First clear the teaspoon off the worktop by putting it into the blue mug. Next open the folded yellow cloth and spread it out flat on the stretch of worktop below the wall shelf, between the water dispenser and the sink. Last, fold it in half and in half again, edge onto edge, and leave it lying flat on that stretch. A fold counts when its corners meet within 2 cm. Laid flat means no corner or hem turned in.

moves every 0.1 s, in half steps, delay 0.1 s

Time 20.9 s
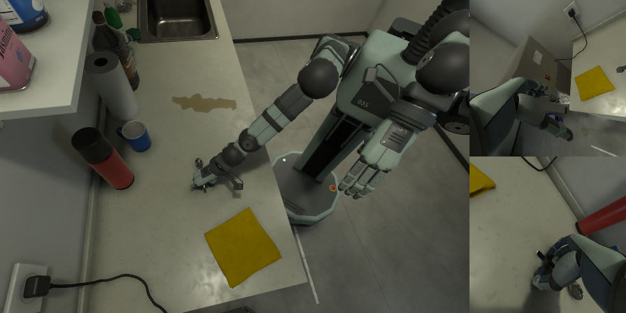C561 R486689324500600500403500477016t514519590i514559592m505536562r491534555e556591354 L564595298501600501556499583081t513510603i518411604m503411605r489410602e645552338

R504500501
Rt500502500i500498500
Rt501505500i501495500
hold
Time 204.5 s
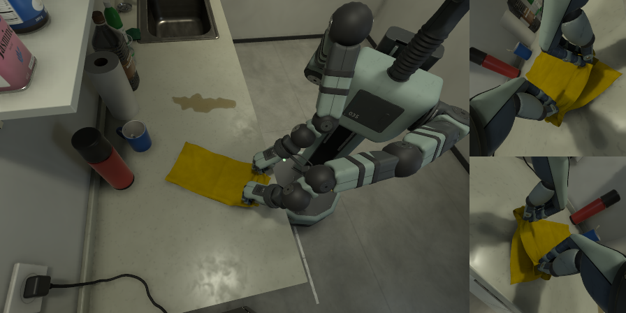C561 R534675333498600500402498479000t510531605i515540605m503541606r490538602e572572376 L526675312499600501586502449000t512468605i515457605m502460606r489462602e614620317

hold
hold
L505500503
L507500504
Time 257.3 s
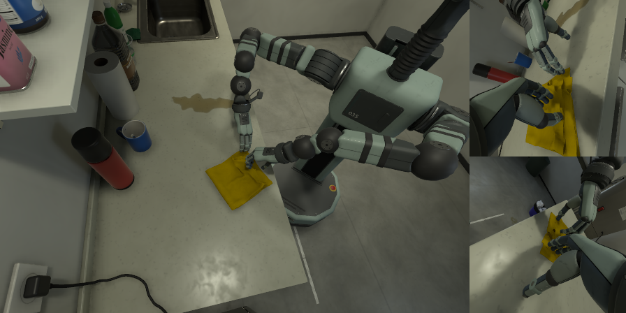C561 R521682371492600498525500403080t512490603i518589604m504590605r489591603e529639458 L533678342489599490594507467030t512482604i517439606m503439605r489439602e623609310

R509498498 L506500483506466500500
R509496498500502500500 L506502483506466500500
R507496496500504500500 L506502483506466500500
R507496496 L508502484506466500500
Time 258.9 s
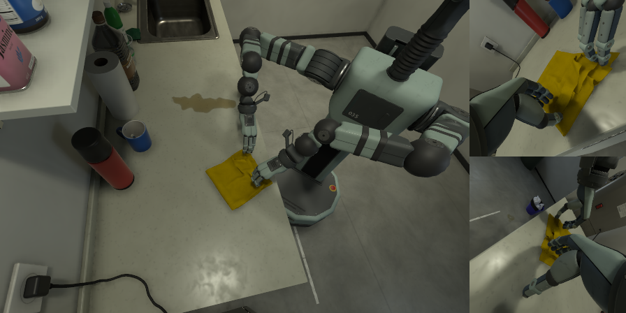C561 R525681369490600499519501402080t512490603i518589604m504590605r489591603e528638457 L536679331495600498593505535030t512482604i517439606m503439605r489439602e620610313

R490516489494498509500 L507520498496498509500
R494522492 L506522500
R499520498 L504518499500500502500
L502510500
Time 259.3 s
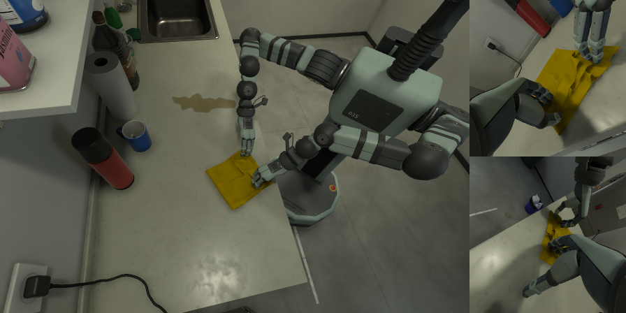C561 R523685368487599497520499402080t512490603i518589604m504590605r489591603e529638457 L537683331491600496593509536030t512482604i517439606m503439605r489439602e621611312

hold
R504498501
hold
hold
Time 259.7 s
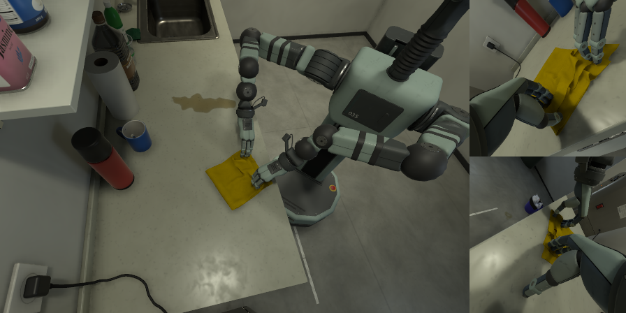C561 R523686368487599497520499402080t512490603i518589604m504590605r489591603e529639458 L536684331491600496593510536030t512482604i517439606m503439605r489439602e620612311

hold
R502500500 L504500501
R502502500 L504502501
hold
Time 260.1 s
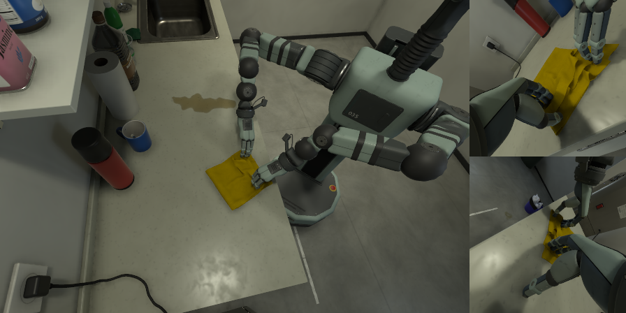C561 R523686368487599497520499402080t512490603i518589604m504590605r489591603e529639458 L537684331491600496593510536030t512482604i517439606m503439605r489439602e620612311

R502502500 L502502500
R502502500 L502502500
R502502500 L502504500
R501504502m499500500
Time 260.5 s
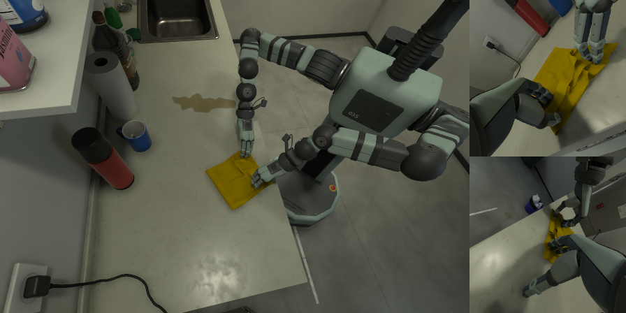C561 R523686368486599496520499402080t512490603i518589604m504590605r489591603e529639458 L536685331491600496593510536030t512482604i517439606m503439605r489439602e620613311

R499504506
R496502509 L502502499
R495502511
R495502511m500498501
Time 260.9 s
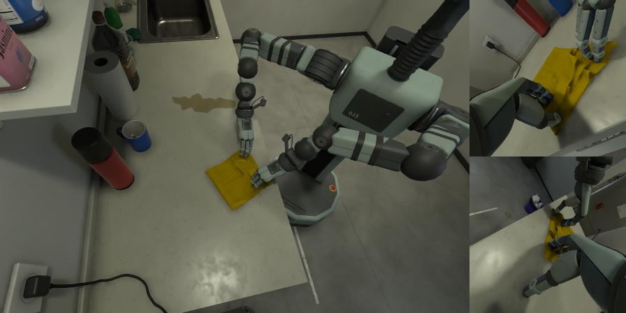C561 R522687369486599496520499402080t512490603i518590604m503591605r489591603e530640458 L536685331491600496593510536030t512482604i517439606m503439605r489439602e620613311

R496502509m500497501
R496500509i500498501m500496501
R497502512m499495502
R497502512i500497501
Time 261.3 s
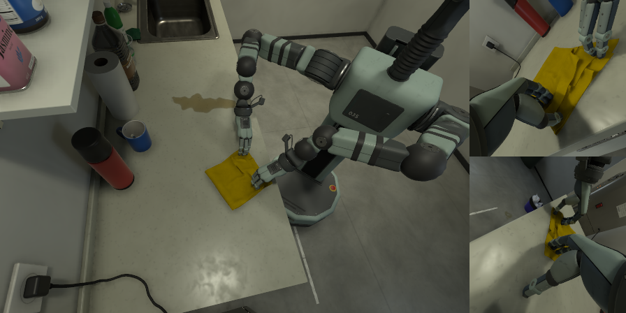C561 R521687371486599496520499402080t512490603i518590604m503592605r489591603e531641460 L536685331491600497593509536030t513482604i517439606m503439605r489439602e620613311

R495502511i500496501m500494501
R495502511i500495501m500493501
R495502513i500495501
Ri500495501m500494501
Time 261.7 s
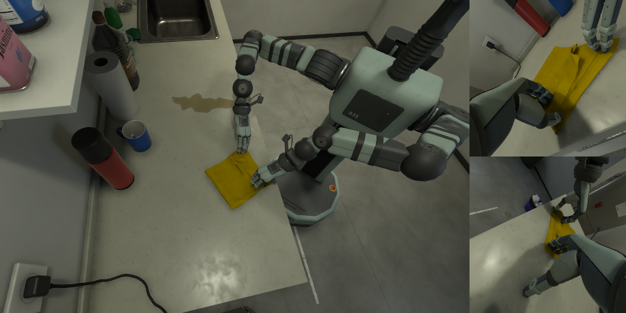C561 R520687372487599495520498402080t512490603i517587604m503591605r489591603e532643461 L536685331491600497593510536030t513482604i517439606m503439605r489439602e620613311

R500502506i500495502
Ri500494502
Ri500494502
Ri500493501 Lt498501501
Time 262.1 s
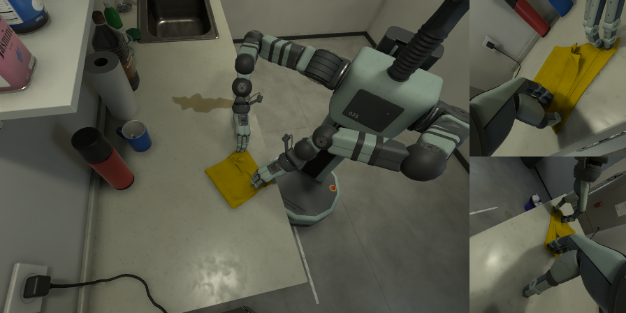C561 R519686373487599495520498402080t512490603i517585605m503589605r489591603e532643461 L536685331491600497593510536030t513482604i517439606m503439605r489439602e620613311

hold
Ri500494501 Lt498501500
Rm500498500
R501490496502502500500t500503501i500494501m500496500r500496500
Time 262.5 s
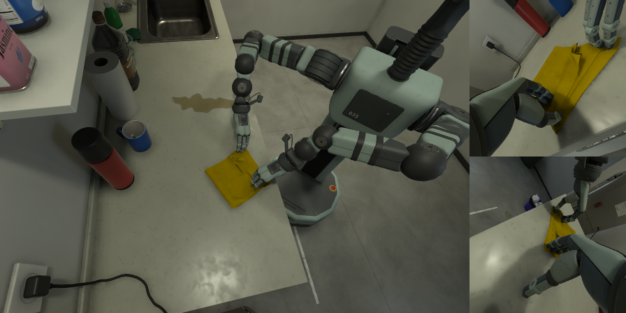C561 R519686373487599495520498402080t512490603i517584605m503588606r489591603e532643461 L536685331491600497593510536029t513481605i517439606m503439605r489439602e620613311

R501476490502506499500t500506501i500492500m500494500r500493500
R497466479503514497500t500509501i500492500m500492500r500490499 Lt498502500
R496466466503520495500t500510500i500492499m500491499r500490499 L504502499
R496472458504522493500t500511500i500491500m500490500r500490500
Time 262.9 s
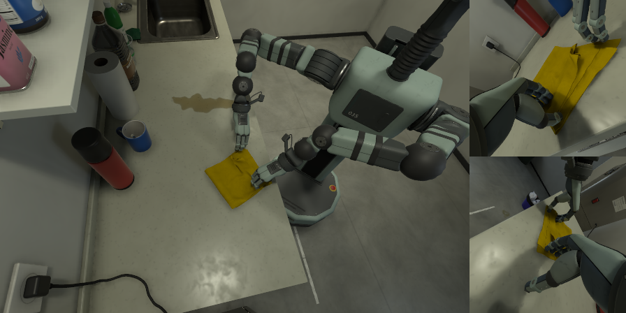C561 R519683371488599497515499401070t512496605i517575606m503582605r489583602e530640459 L536685331491600497593509536030t512482604i517439606m503439605r489439602e620613311

R496482460501520494500t500511500i500491500m500489500r500490500
R497490464500520494500t500511500i500495500m500489500r500489500
R498496468500518494500t500502500m500499500r500491500
R496500468499516496500t501512499i500492499m500497500
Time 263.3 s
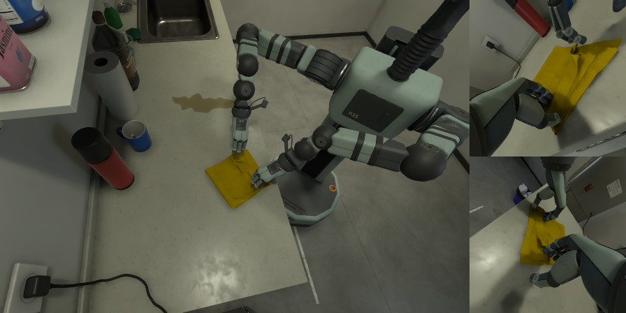C561 R517678362493600501497500400043t512510605i517565606m503567605r489568602e525631452 L536685331491600497593509536030t512482604i517439606m503439605r489439602e620613311

R496500468499516496500t500501500i500499500m500497500r500499500
R498500468499516496500t500503500m500495500r500499500
R497502470499516496500t500507499i500498499
R497502470499516496500t500501500i500501500m500499500 Lt500501501
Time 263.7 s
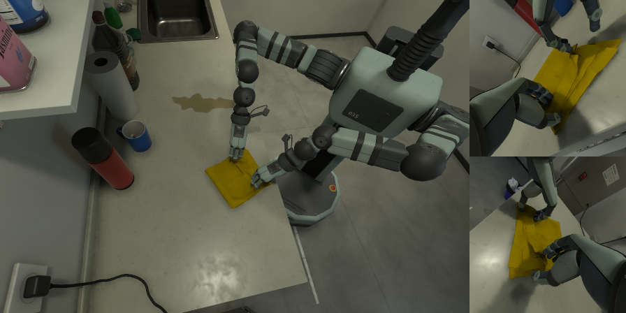C561 R516679355497600501485501401036t513514604i517563605m503564605r489565602e522625445 L536685331491600497593510536030t512482604i517439606m503439605r489439602e620613311

R497502470499516496500
R498500477499512498500
hold
Lt500502500
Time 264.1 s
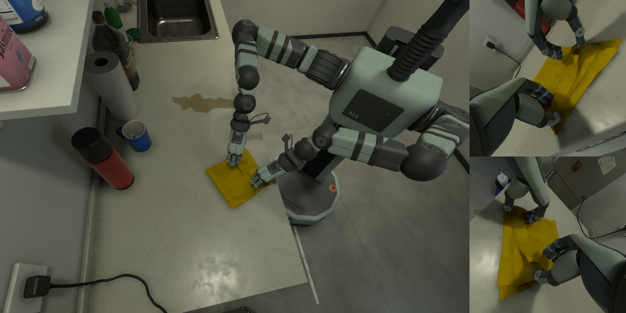C561 R515679350500600501476501403035t513516604i517563605m503564605r489564602e520621440 L536685331491600497593509536030t512482605i517439606m503439605r489439602e620613311

hold
hold
Lt501502500
R504498499r500499500
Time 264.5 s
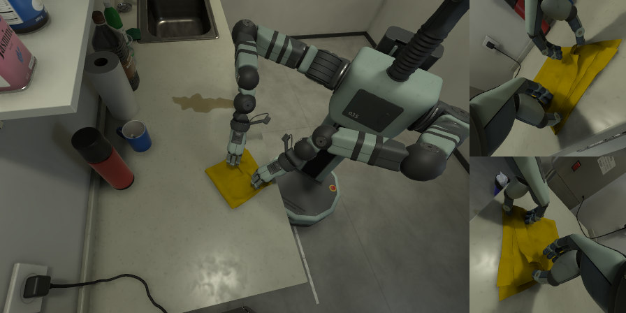C561 R515679350500600500476500403035t513515604i517563605m503564605r489564602e520621440 L536685331491600496593509536030t512482605i517439606m503439605r489439602e620613311

R505498495500504500500t500501500i500499500m500499500
R504500491498508501500 Lt501502500
R505500489497508503500
R504502491
